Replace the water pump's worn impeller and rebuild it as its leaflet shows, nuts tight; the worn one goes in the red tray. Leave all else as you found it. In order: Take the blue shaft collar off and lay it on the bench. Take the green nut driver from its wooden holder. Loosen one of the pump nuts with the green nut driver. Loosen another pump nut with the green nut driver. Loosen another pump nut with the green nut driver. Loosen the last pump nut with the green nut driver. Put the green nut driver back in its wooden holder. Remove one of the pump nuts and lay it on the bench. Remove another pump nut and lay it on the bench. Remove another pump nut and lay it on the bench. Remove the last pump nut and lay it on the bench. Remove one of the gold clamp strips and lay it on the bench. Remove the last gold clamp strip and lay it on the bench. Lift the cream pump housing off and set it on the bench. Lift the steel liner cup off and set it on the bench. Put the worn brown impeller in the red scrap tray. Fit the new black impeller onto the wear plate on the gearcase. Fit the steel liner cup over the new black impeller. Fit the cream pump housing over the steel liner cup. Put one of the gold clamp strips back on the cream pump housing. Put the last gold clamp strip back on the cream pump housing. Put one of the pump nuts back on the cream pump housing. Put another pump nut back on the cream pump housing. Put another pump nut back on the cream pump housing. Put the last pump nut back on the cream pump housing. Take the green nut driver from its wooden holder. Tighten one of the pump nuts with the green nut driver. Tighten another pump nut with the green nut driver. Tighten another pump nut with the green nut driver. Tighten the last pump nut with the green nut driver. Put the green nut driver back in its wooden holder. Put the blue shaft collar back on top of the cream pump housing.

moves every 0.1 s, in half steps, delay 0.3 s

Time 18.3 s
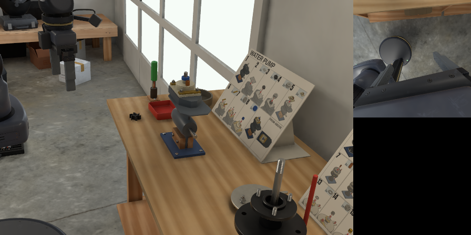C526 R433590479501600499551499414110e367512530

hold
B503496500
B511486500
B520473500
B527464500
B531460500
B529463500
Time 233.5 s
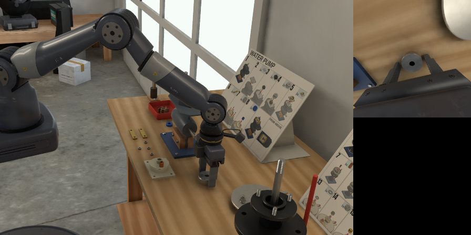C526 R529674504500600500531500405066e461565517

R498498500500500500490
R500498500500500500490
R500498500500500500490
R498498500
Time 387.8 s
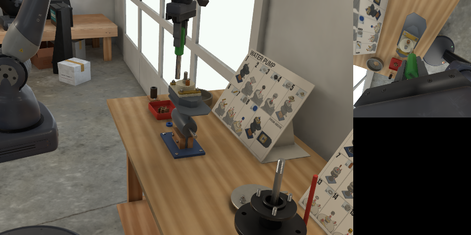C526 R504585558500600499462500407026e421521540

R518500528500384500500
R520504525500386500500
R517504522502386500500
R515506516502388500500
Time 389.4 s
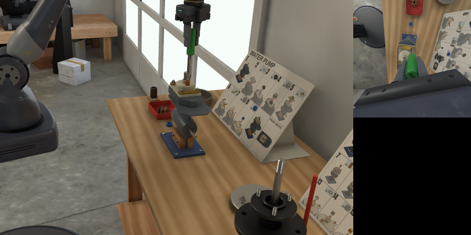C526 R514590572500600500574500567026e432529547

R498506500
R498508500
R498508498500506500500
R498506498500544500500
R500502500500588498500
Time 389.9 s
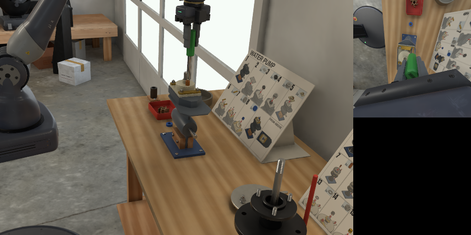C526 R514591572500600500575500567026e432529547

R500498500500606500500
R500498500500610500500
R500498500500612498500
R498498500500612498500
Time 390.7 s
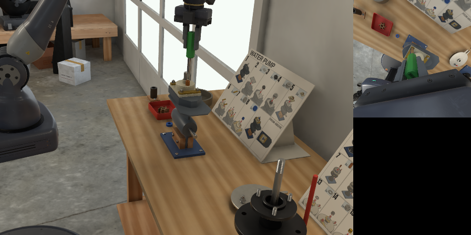C526 R514592572500600500586500449026e433530548

R500498498500610498500
R500498498500610498500
R500498498500610498500
R498498498500612498500
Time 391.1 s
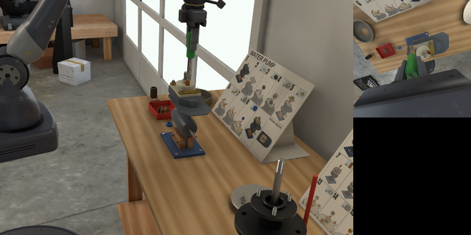C526 R514592572500600500521500402026e433530548

R498498498500612498500
R498498498500610498500
R498498498500610498500
R498498498500612498500
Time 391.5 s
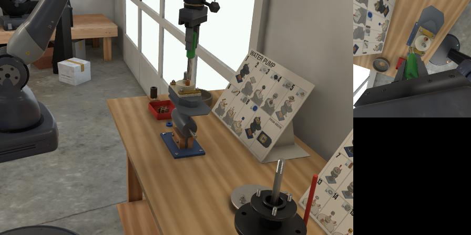C526 R514592571500600500442500419026e433530547

R498498498500610498500
R498498498500610500500
R498498498500610500500
R498498500500612498500
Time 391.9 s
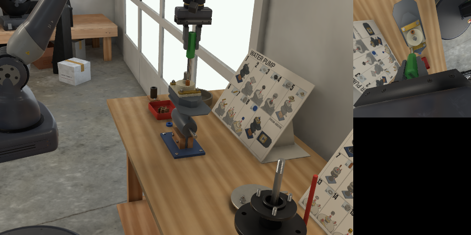C526 R514592571500600500401500488026e432529547

R498498500498610498500
R498496500500604498500
R498490498500560500500
R498484498500508500500
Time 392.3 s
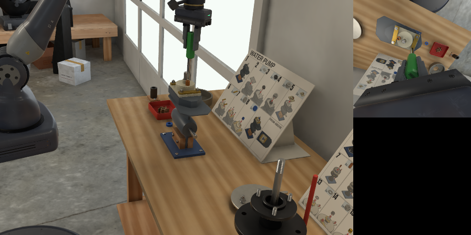C526 R514592571500600500424500565026e432529547

R500486498500450500500
R500492498502406500500
R500498498502386500500
R500498498502382500500
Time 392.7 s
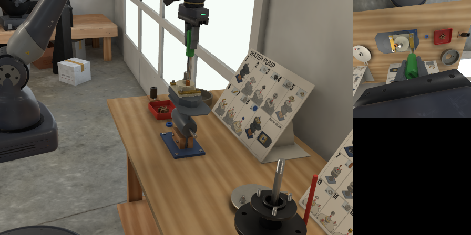C526 R514590571500600500446500584026e432529547

R498498500500384500500
R498498500500382502500
R500498498500384502500
R500498498502382500500
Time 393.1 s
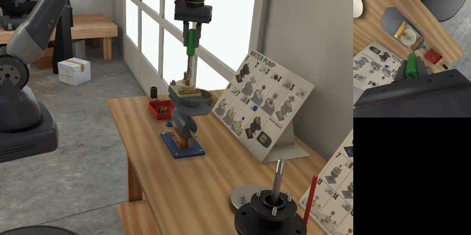C526 R514590571500600500401500516026e432529547

R498498498502382500500
R498496500502382500500
R500498500500380502500
R500498500500382502500
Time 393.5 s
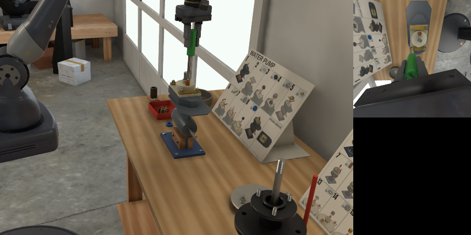C526 R514590571500600500418500443026e433530547

R498498500500382500500
R496496499502384500500
R496498499502384500500
R498498498500382500500
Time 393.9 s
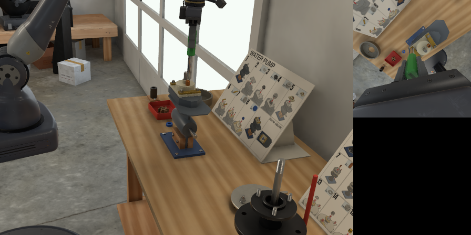C526 R514590572500600500503500400026e433530548

R498498500500382500500
R498498500500382502500
R498498498502382502500
R496498499502382500500
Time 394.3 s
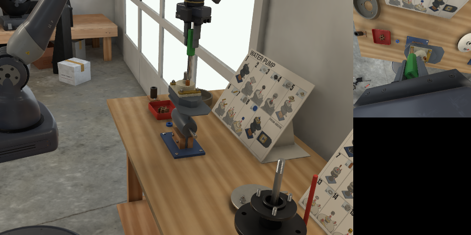C526 R514590572500600500571500430026e432529547

R496498499502382500500
R498498498500382500500
R498498498500384500500
R498498498502392500500
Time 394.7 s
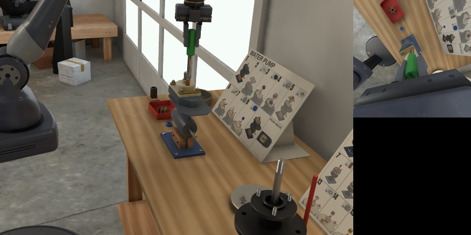C526 R514590572500600500598500522026e432529547

R498498498502430500500
hold
R498496498500496500500
hold
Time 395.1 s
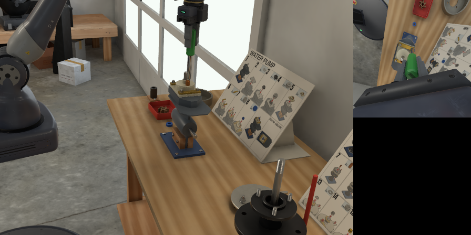C526 R514590572500600500552500586026e432529547

hold
R498502498
R498504498
R498506498
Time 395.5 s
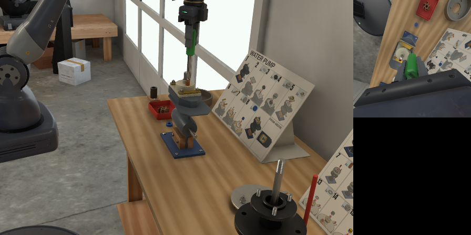C526 R514590572500600500547500588026e432529547

R498508498500508500500
R498506498500548500500
R498502500500592500500
R500500500500614500500
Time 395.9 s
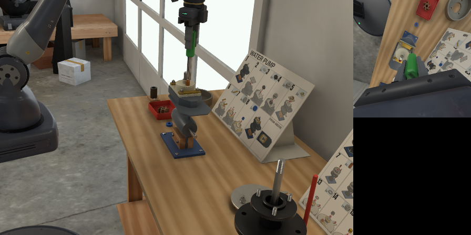C526 R514591572500600500548500588026e432529547

R500500500500620500500
R500500500500620500500
R500498500500618500500
R500498500498618500500
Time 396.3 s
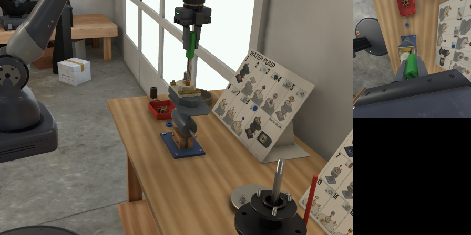C526 R514592572500600500592500539026e432529547

R500498500498618498500
R498498498500618498500
R500498498500618498500
R500498498500620500500
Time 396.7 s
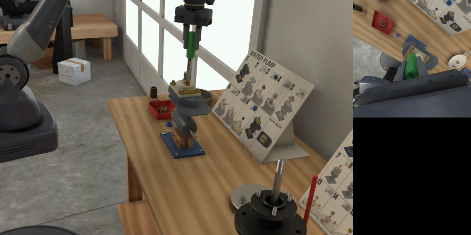C526 R514592572499600499588500452026e433530548

R500498498500618498500
R498498498500618498500
R498498498500618498500
R498498498500620498500
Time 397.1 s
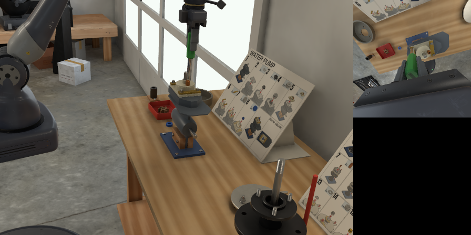C526 R514592572499600500519500402026e433530548

R498498498500620498500
R498498498500618500500
R498498498500620500500
R498498498500620498500
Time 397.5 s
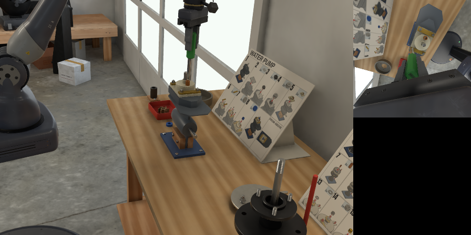C526 R514592571500600500436500423026e433530547

R498498498500616498500
R498498498500618498500
R498498498500620498500
R498498500500618498500
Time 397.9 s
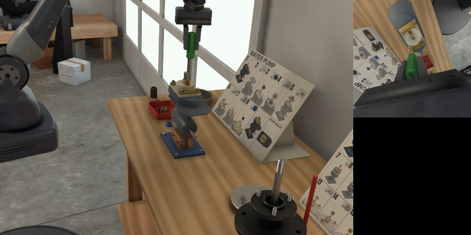C526 R514592571500600500400500501026e433530547

R498496500500610500500
R498490500500566500500
R498484500500510498500
R498486498500450498500
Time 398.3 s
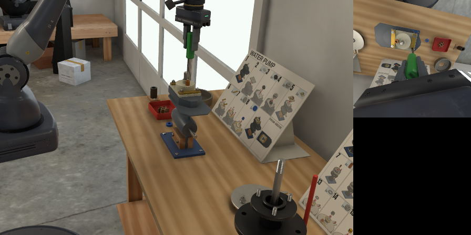C526 R514592571500600500437500578026e432529547

R500492498500404500500
R500496498500386502500
R500498498502384502500
R500498498502382502500
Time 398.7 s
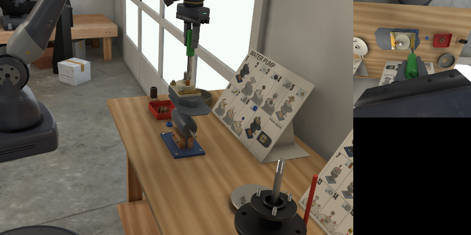C526 R514590571501600500431501573026e432529547

R500498498502384500500
R498498500500382500500
R498498498500384500500
R500498500500384502500
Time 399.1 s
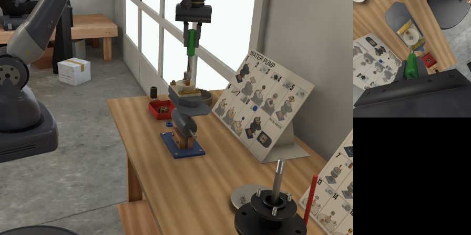C526 R514590571500600500400500494026e433529547

R500498498502384502500
R498498500502382500500
R498498500502384500500
R498498500500382500500
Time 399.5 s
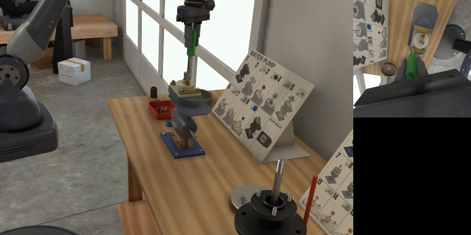C526 R514590572500600500441499419026e433530547

R498498500500380500500
R496496501500382500500
R498498498502384502500
R498498498502384502500
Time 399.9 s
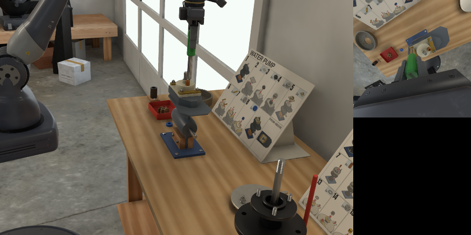C526 R514590572500600500524500403026e433530548

R498498498500382500500
R496498499500382500500
R496498499502382500500
R498498498502382500500
